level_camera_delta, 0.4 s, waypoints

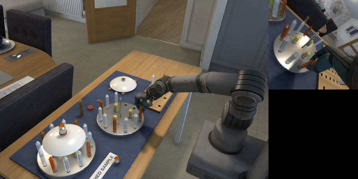R 58 676 775, 1 100 0, -72 0 70, 6, tips 13 26 105, 14 50 106, 6 38 53. Base. Camera 1607, 2 59 81, 100 -4 0

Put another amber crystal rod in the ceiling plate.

R500509499500500500494t502508498i501491497m500500500 B500500500
